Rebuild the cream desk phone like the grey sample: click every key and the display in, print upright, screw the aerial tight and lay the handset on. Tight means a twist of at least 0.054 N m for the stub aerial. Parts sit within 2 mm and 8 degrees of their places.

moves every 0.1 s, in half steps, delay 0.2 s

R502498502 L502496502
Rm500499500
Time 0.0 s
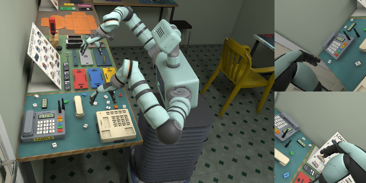C538 R458659532500600500401500484081t513490603i518589604m503590605e500626607 L483669447500600500599500516081t513510603i518411604m503410605e548651394

Ri498500500m500484499
Ri496500500m500463488
R504496501i496500500m501452468
Ri497500500m502463463
Rm502483472
hold
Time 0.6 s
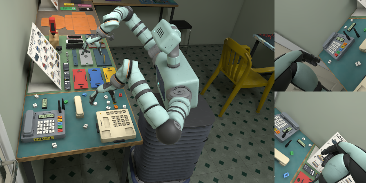C538 R458659532500600500401500484065t513490603i514589604m504546586e500626607 L483669447500600500599500516081t513510603i518411604m503410605e547651394

Rm500498494
Rm500500496
R507508497500502500500t500506501i500495501 L509496494
R514524490500504500500t500509500i499490498 L522494482500504500500
R524544478500508500500t500512495i500488494m500500499 L537490464500508500500
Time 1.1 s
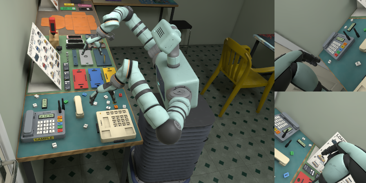C538 R458660531500600500401500485059t513490604i513588604m505537563e499626607 L484669447500600500599500516081t513510603i518411604m503410605e549651394

R535566466500512500500t500513489i500487487 L553488447500510500500
R544584459500516500500t500511487i500489488 L563486434500514500500
R549592456500520500500t500511491i500490493 L568484427500518500500
R549594454500522500500t500508497i500499500 L565484433500516500500
R547596456498524500500t500506499i501494498m500500499 L557484443500512500500
